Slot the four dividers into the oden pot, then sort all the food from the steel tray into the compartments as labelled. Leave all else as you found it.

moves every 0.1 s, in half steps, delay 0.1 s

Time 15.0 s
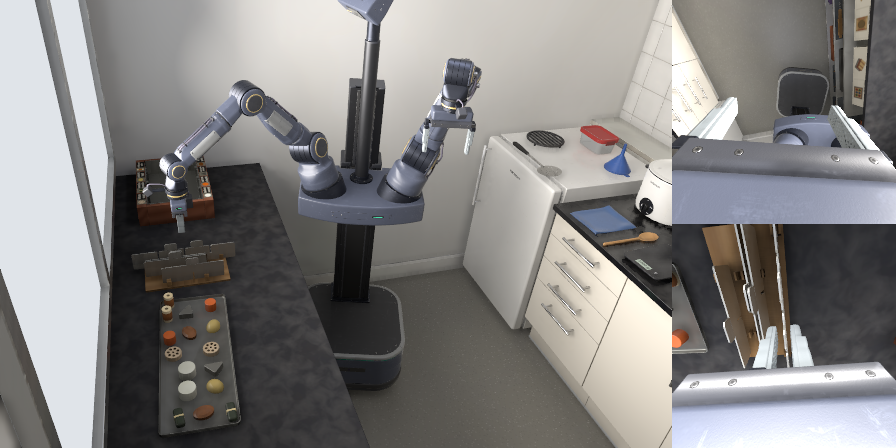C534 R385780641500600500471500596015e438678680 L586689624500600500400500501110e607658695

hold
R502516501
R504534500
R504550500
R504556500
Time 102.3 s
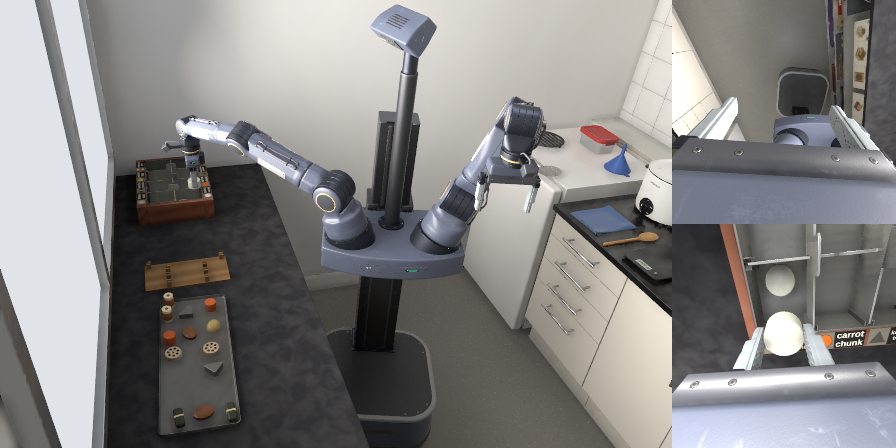C534 R378784723500600500472500596045e435710672 L610689548500600500400500501110e630658618

hold
R498520499
R496542500500498500500
R500564500
R506568501
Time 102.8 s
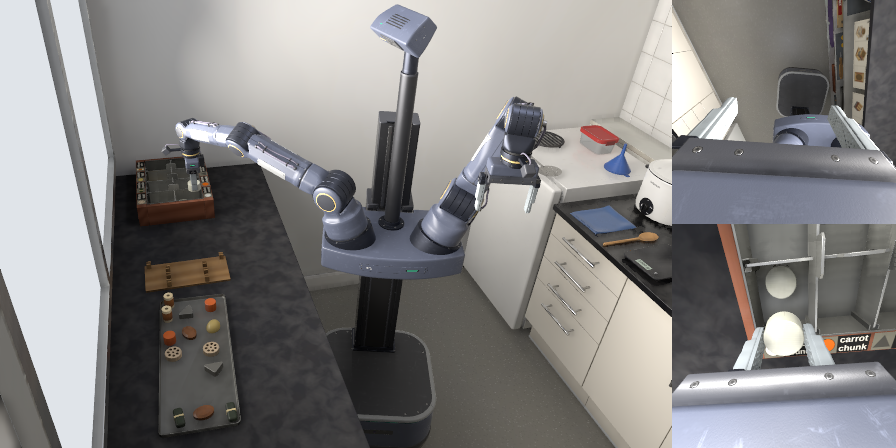C534 R377790723500600500471500596045e434714673 L610689548500600500400500501110e630658618

R510566503
R508560502
R504548500e490532501
R504536500500500500510
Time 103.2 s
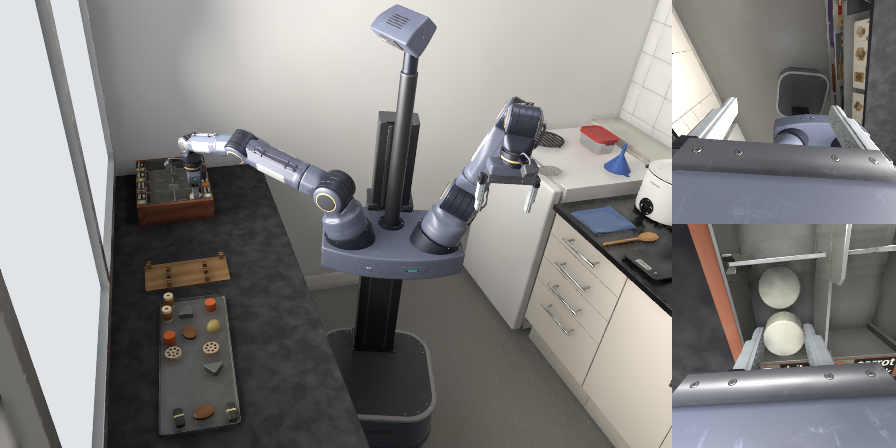C534 R378804723500600500471500596045e432720673 L610689548500600500400500501110e630658618

R503518502500500500503
hold
hold
hold
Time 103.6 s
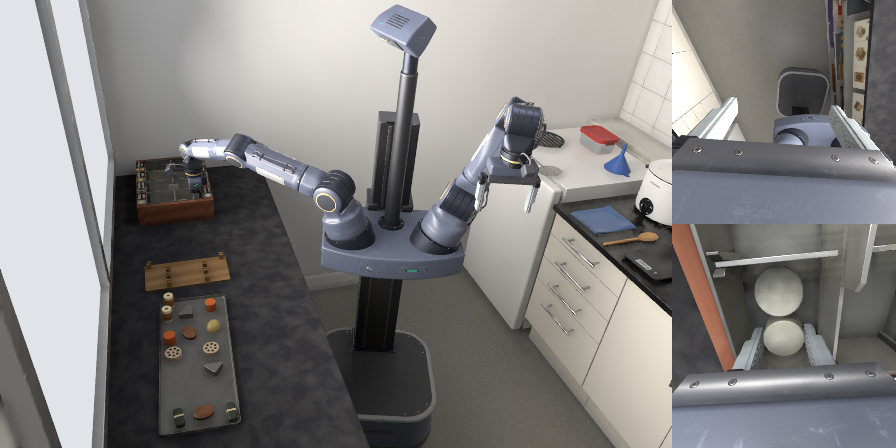C534 R378807723500600500471500596048e432722674 L610689548500600500400500501110e630658618

hold
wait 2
R501478498
R501452498
R502418501
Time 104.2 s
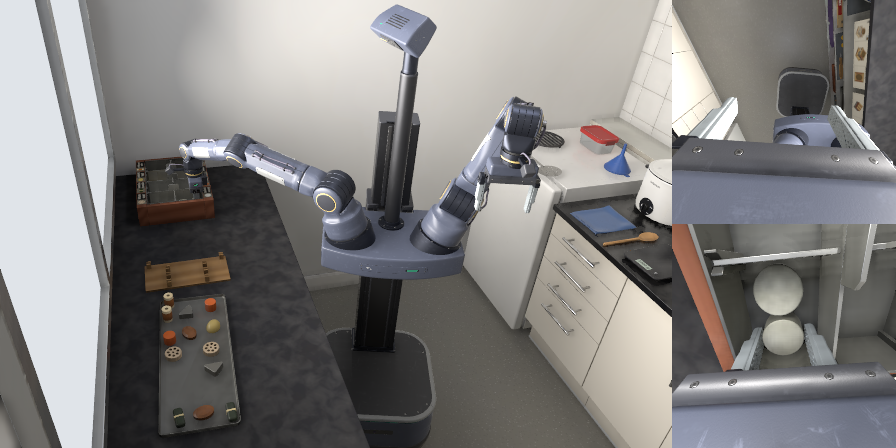C534 R378805723500600500471500596048e432719673 L610689548500600500400500501110e630658618

R503400499
R504402489500502500500
R505424471500502500504
R508450433500504500500
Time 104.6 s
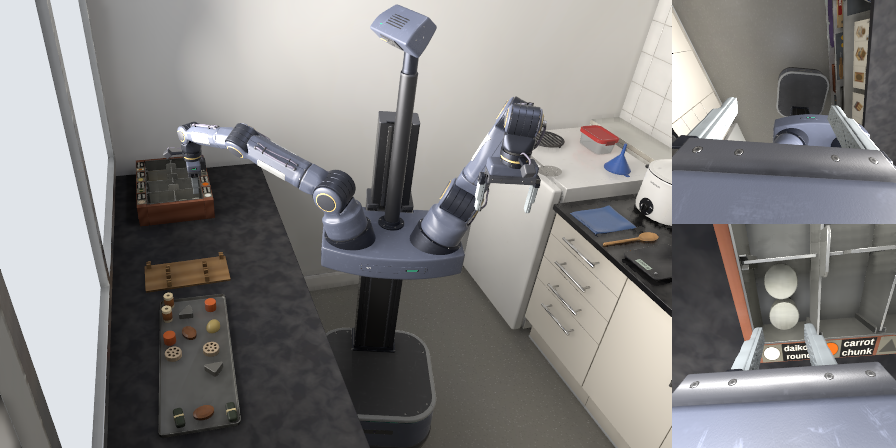C534 R378786722500600500471500596048e435707669 L610689548500600500400500501110e630658618

R510472398500508500500
R514490370500510500500
R516500364501510498500
R517506365499510497500
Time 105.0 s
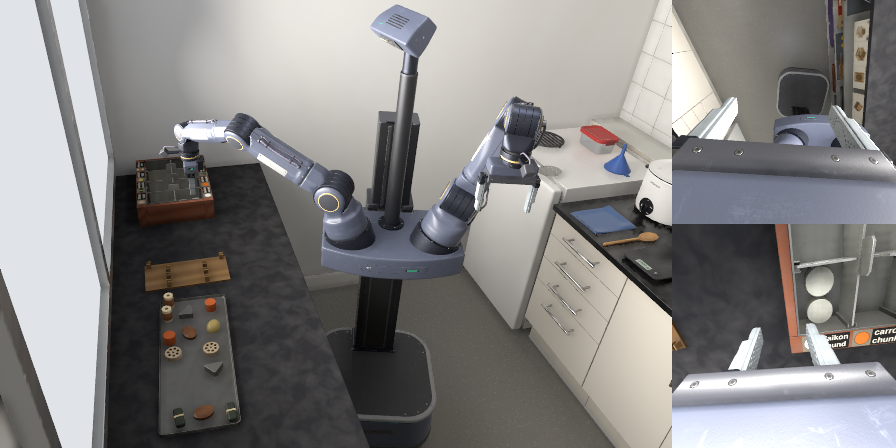C534 R381782700499600500477500597052e438693652 L610689548500600500400500501110e630658618

R516508362498510499500
R516512362500510500500
R516512362500508500500
R515514364500508500500e523476435
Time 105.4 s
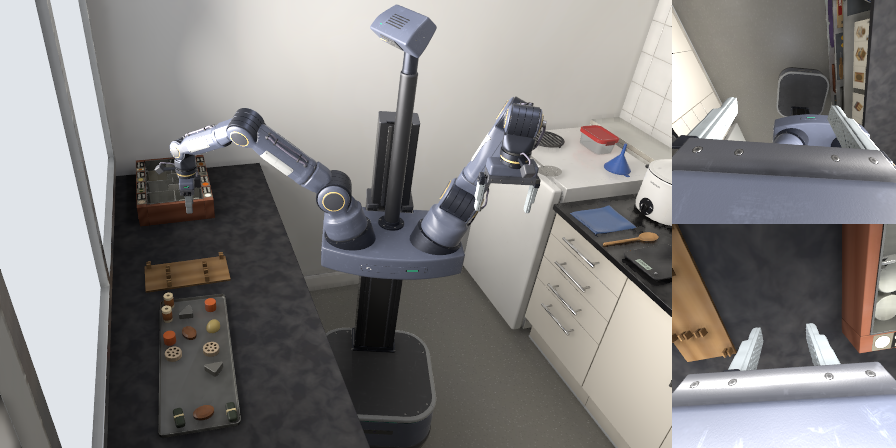C534 R384784672500600501484499599052e443684637 L610689548500600500400500501110e630658618

R516514367498510499500e521482438
R515514364498510499500
R517514365500510500500
R515514364500510500500
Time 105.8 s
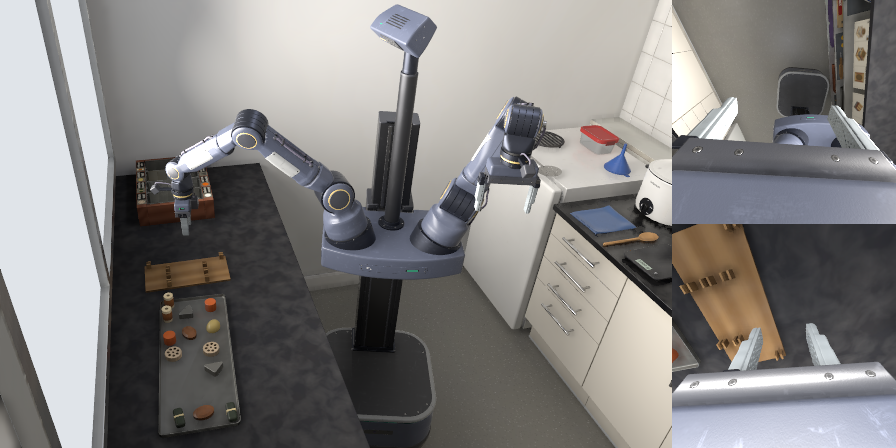C534 R387787644500600500490500600052e448681625 L610689548500600500400500501110e630658618

R515514364500510500500
R516516367498510499500
R515516364497510501500
R514514366499510502500
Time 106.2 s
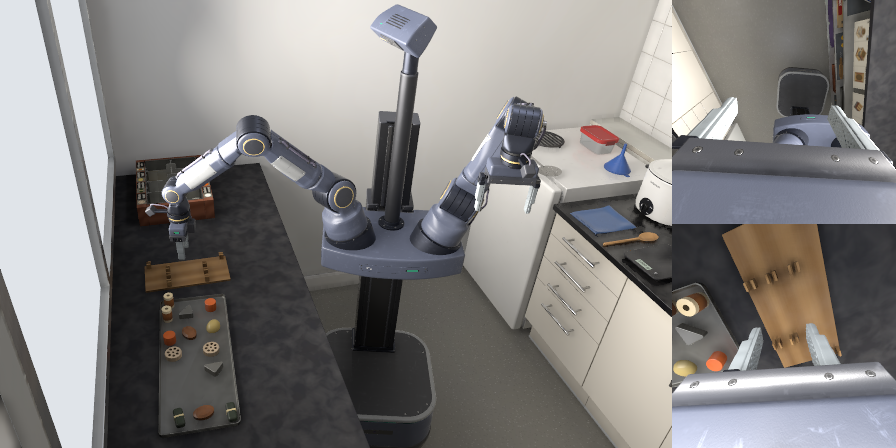C534 R391791615500600500497500600052e451682614 L610689548500600500400500501110e630658618

R515514368500510500500
R518514368500510500500
R516514367498508499500
R515514364497508501500
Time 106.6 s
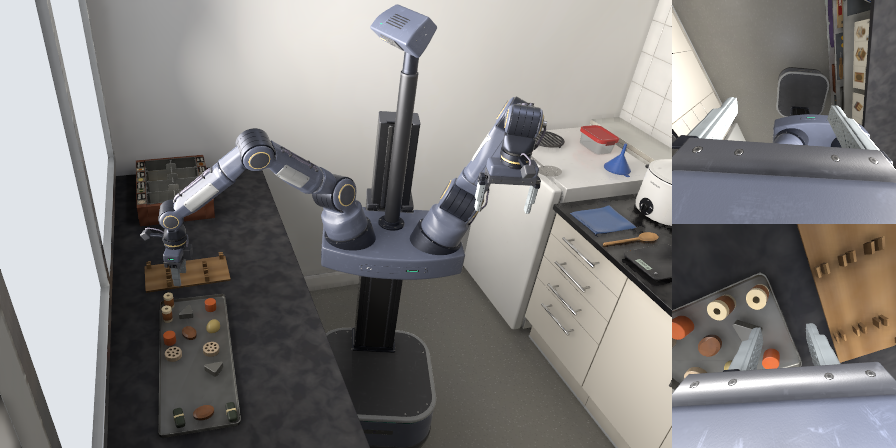C534 R394794587500600501505499600052e454688600 L610689548500600500400500501110e630658619

R515514368499510502500
R516514367500510500500
R516514367500510500500
R515514373497510501500
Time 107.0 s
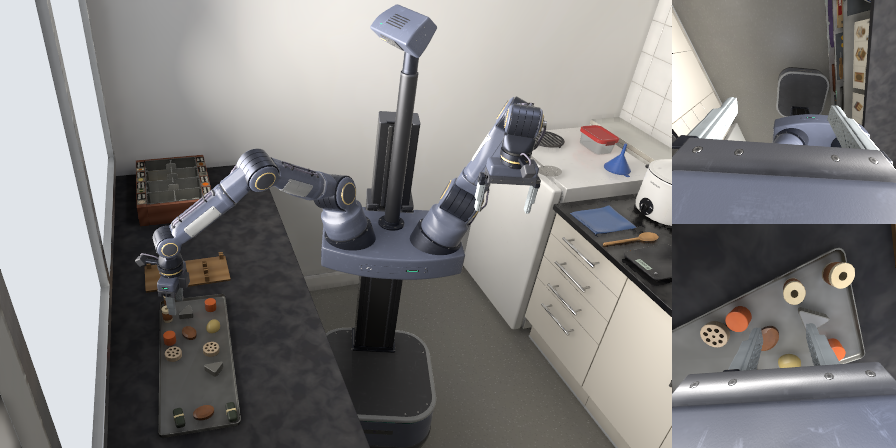C534 R397797559500600501511499599052e457699587 L610689548500600500400500501110e630658619

R514512383497508501500
R511508412500506500500
R509506440500504500500
R504502472
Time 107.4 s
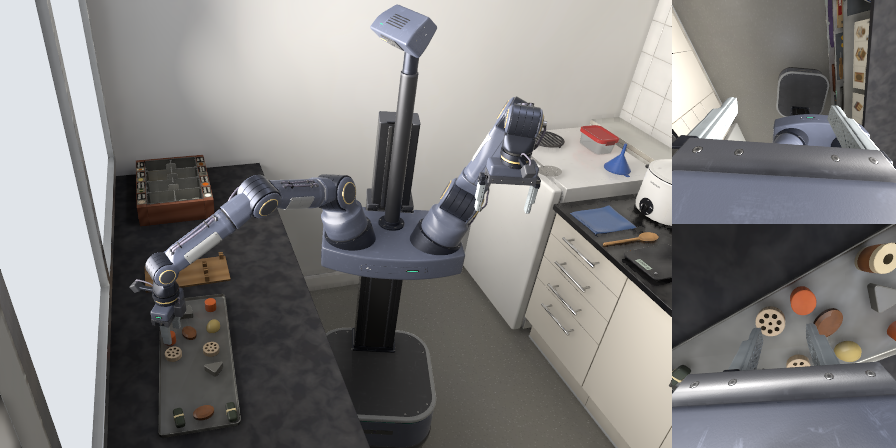C534 R400800537500600501517499599052e458711580 L610689548500600500400500501110e630658619

R502498492
hold
hold
hold
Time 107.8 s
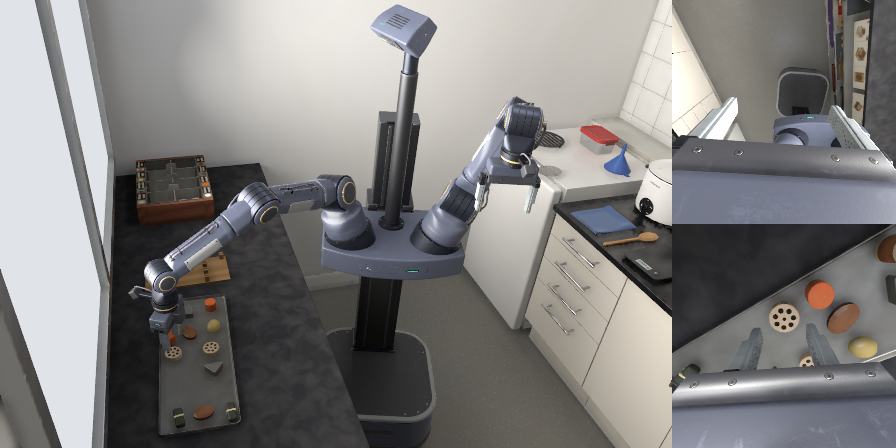C534 R400800535500600500517500599052e458712579 L610689548500600500400500501110e630658619

hold
R501498503
R500498504
hold
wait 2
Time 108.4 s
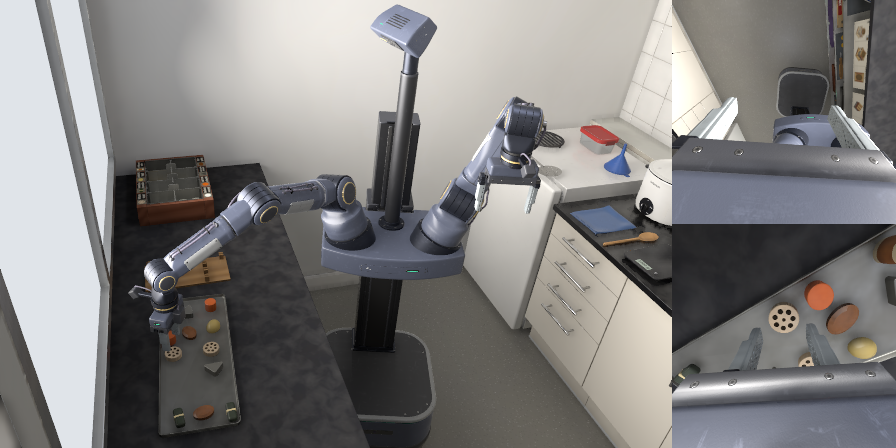C534 R400800535500600500517500599052e457712579 L610689548500600500400500501110e630658619

R503512502
R503528502
R503548502
R502554501
R502546501
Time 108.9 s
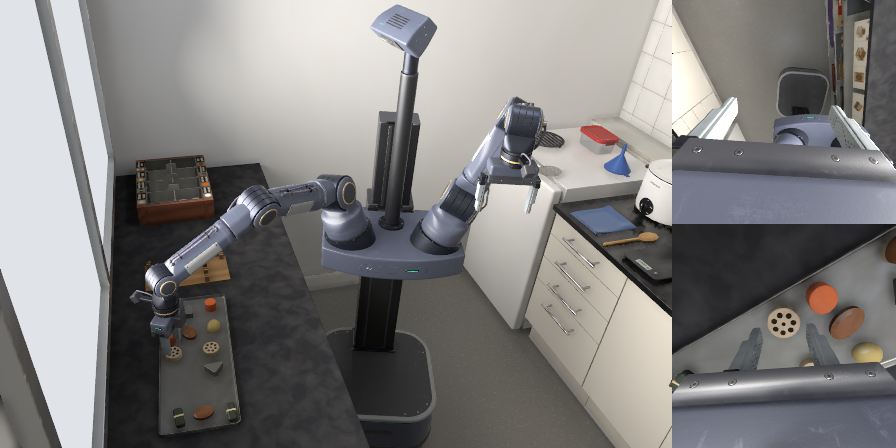C534 R400808535500600500517500599052e456717578 L610689548500600500400500501110e630658619

R502530501
R502512501
hold
R502498501
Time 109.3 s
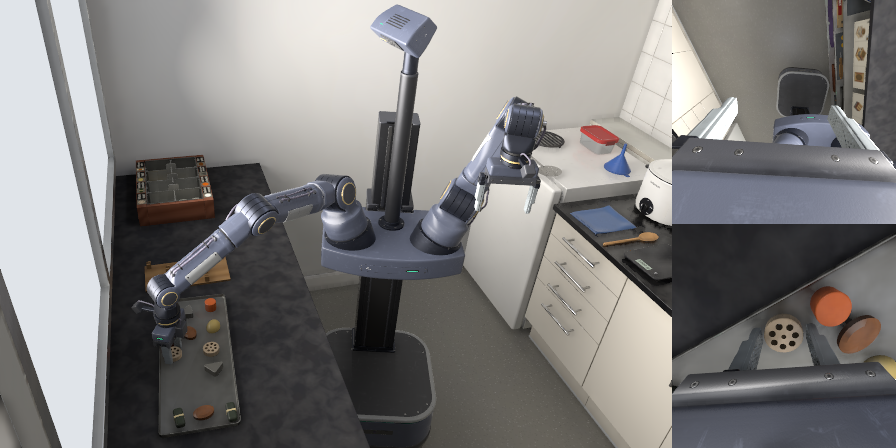C534 R400814535500600500517500599052e456720578 L610689548500600500400500501110e630658619

R502498501499500502497
R502498501499500502496
R501496503500500500500
hold
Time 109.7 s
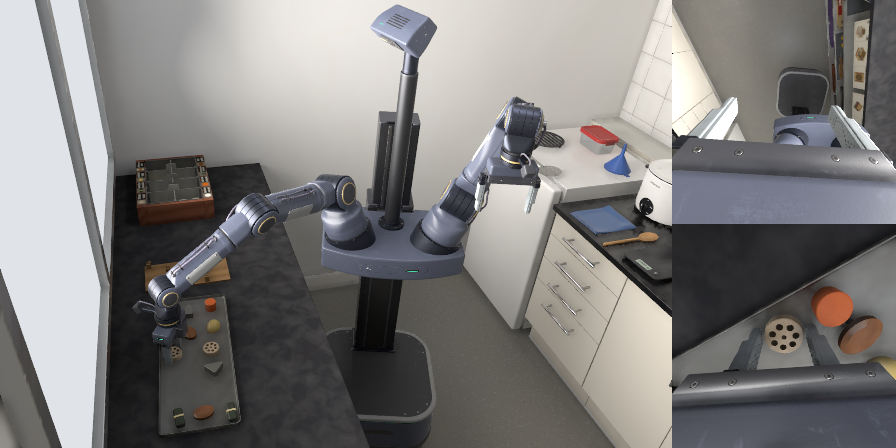C534 R400814535500600500517500599051e456719578 L610689548500600500400500501110e630658619

hold
R502498501500500500497
hold
R502498501500500500497
